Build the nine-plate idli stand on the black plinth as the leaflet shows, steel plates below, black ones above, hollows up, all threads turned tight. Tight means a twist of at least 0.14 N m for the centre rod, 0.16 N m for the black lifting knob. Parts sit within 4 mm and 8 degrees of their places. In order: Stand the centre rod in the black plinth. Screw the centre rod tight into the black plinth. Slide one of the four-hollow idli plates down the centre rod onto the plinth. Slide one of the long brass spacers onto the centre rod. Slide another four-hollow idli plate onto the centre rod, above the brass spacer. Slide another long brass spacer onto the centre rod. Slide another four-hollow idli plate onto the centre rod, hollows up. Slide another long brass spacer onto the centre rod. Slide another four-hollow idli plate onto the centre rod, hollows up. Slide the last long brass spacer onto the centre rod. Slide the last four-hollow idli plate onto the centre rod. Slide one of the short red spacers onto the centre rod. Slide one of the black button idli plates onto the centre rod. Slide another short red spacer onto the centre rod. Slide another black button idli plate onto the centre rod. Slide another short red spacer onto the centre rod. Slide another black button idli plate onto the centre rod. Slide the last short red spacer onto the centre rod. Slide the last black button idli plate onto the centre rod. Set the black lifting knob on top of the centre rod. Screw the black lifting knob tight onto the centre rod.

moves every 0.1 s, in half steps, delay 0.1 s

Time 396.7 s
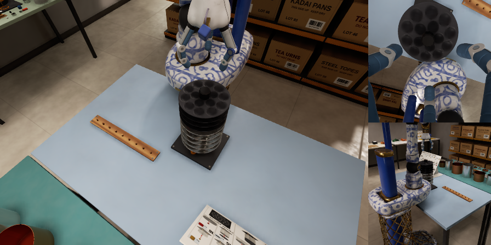C555 R509573353500600499423500564083t500450646i543524647m457525646e504507435

hold
hold
hold
R500502500
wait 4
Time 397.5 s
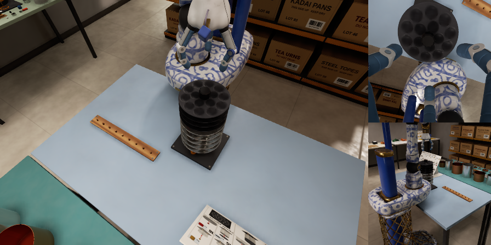C555 R510574353500600499423500564083t500450646i543524647m457525646e504507435

hold
hold
hold
hold
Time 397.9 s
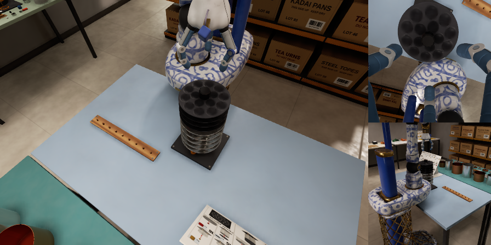C555 R510574353500600499423500564083t500450646i543524647m457525646e504507435

hold
hold
hold
hold
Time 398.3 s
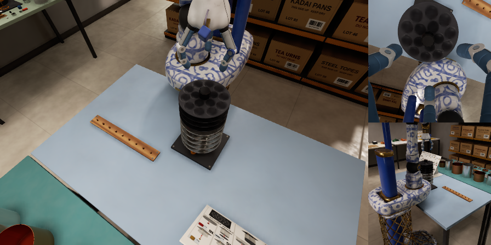C555 R510574353500600499423500564083t500450646i543524647m457525646e504507435

done
